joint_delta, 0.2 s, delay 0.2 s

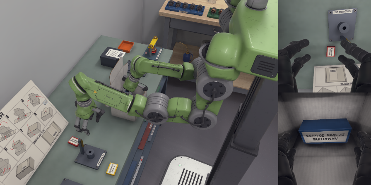R joints -28 -18 63 59 25 -104 -36, 515 -1 927, 33 3 -94, -10 100 0, 126, tips 19 -75 146, 18 75 147, -18 75 147, -18 -75 146. L joints 13 1 69 39 55 -141 -48, 541 303 1002, -1 0 -100, 1 100 0, 63, tips 19 40 147, 18 -39 147, -18 -39 147, -18 39 147. Torso joints 793. Base. Camera 56 866 1921, 28 -65 -70, -91 -42 2

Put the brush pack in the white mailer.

R499486561509539420533500i500500500m500500500r500500500 L508749214431368697360501t500500500i500500500m500500500r500501500 B500500500
